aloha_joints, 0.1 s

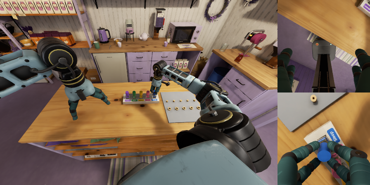R joints 35 61 -34 86 -113 93 75, 472 -428 104, 0 0 -100, -46 89 0, 13, tips 18 -15 131, 19 14 131, -19 14 131, -19 -14 131. L joints 104 18 -86 96 -76 97 -10, 409 8 313, 0 0 -100, 0 -100 0, 112, tips 19 66 131, 19 -66 131, -19 -66 131, -19 66 131. Torso joints 833. Head -33 47. Camera 112 -37 636, 57 -37 -73, -54 -84 0
[1.812, 0.311, -1.501, 1.677, -1.326, 1.691, -0.182, 1.00, 0.019, 0.066, 0.131, 0.019, -0.066, 0.131, -0.019, -0.066, 0.131, -0.019, 0.066, 0.131, 0.605, 1.072, -0.586, 1.501, -1.975, 1.616, 1.303, 0.11, 0.018, -0.015, 0.131, 0.019, 0.014, 0.131, -0.019, 0.014, 0.131, -0.019, -0.014, 0.131, 0.833, -0.575, 0.821]

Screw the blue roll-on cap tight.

[1.812, 0.311, -1.501, 1.677, -1.326, 1.691, -0.182, 1.00, 0.019, 0.066, 0.131, 0.019, -0.066, 0.131, -0.019, -0.066, 0.131, -0.019, 0.066, 0.131, 0.645, 1.097, -0.647, 1.502, -1.941, 1.596, 0.642, 0.11, 0.019, -0.015, 0.132, 0.019, 0.015, 0.131, -0.019, 0.015, 0.131, -0.019, -0.015, 0.131, 0.833, -0.574, 0.821]
